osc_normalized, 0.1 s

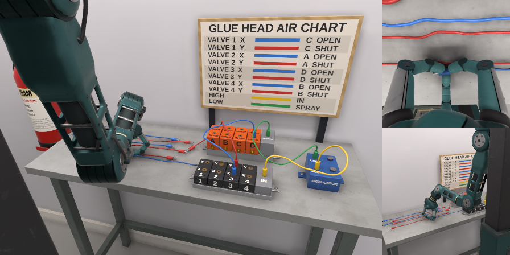R 441 182 -1, 5 1 -100, -45 -89 -3, 12, tips 0 -13 133, 12 7 134, -14 8 135. Base. Camera -189 -326 534, 80 35 -48, 37 -93 -5

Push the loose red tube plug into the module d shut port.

[0.000, 0.000, 0.000, 0.000, 0.000, 0.000, 1.00, 0.000, 0.000, 0.000, 0.000, 0.000, 0.000, 0.000, 0.000, 0.000, 0.000, 0.000, 0.000]
